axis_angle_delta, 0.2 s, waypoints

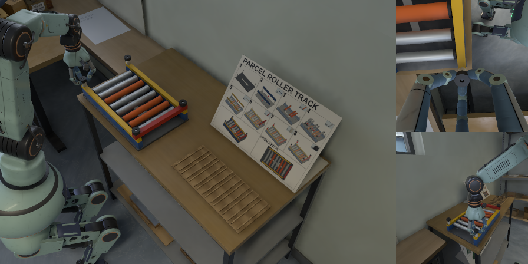R 240 262 95, 0 -1 -100, -95 31 0, 23, tips 0 -20 146, 18 10 146, -15 9 145. Base. Camera 155 -1009 1108, 28 60 -75, 90 -43 0

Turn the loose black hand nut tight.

position: 0.1 0.0 0.1; rotation: 0.00 0.00 -1.00 30.0; gripper: 0.8; thumb: 0.0 1.4 -0.7; index: -1.8 -0.8 -0.9; middle: 1.3 -0.9 -0.8
base: 0.0 0.0 0.0
